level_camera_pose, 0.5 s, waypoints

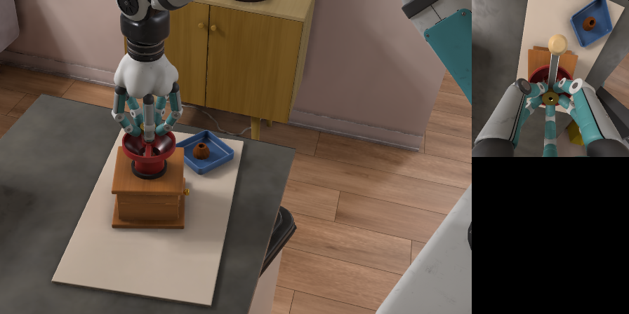R -109 665 859, 0 100 0, 72 0 -70, 26, tips 0 -20 147, 20 -6 146, 12 17 147, -12 17 147, -20 -7 146. Camera 868, 5 65 76, 100 -7 0
R473666465500600500572500430026t500500500i500500500m500500500r500500500l500500500

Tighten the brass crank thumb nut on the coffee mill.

R473667465500600500547500412008t500509496i489503495m493489494r508489494l511504495
